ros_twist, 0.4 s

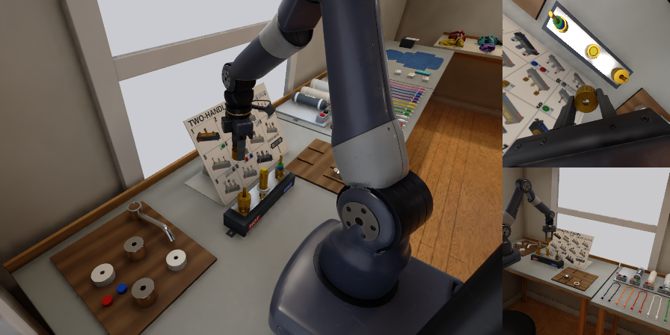R 468 -140 199, 0 0 -100, -82 57 0, 39. Base. Camera 56 388 655, 45 -65 -61, -81 -59 3

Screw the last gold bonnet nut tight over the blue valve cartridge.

twist: {linear: {x: -0.113, y: -0.213, z: 0.000}, angular: {x: 0.01, y: 0.01, z: 0.50}}
gripper: {position: 0.028}
cmd_vel: {linear: {x: 0.000, y: 0.000}, angular: {z: 0.000}}
